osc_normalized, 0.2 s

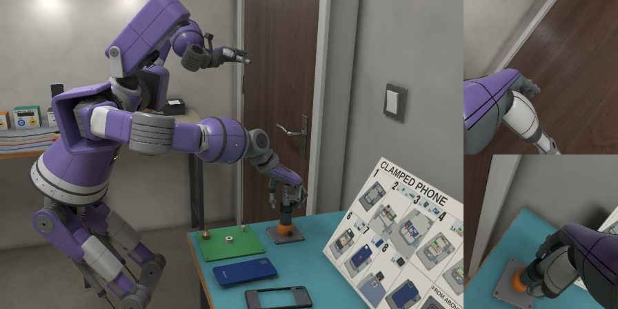R 609 -170 99, 0 -1 -100, 95 31 -1, 46, tips 15 16 125, 24 77 126, 6 77 125, -10 40 66. L 443 297 447, 94 27 -22, 25 -96 -10, 96, tips 15 12 123, 21 -106 124, 4 -106 125, -13 -107 122. Base. Camera 612 -1295 664, -13 93 -35, 99 14 0

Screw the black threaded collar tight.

[0.004, -0.005, 0.004, -0.001, 0.008, 0.412, 0.06, 0.000, 0.000, 0.000, 0.000, 0.000, 0.000, 0.000, 0.000, 0.000, 0.000, 0.000, 0.000, 0.000, 0.000, 0.000, 0.000, 0.000, 0.000, -1.00, 0.000, 0.000, 0.000, 0.000, 0.000, 0.000, 0.000, 0.000, 0.000, 0.000, 0.000, 0.000, 0.000, 0.000, 0.000]
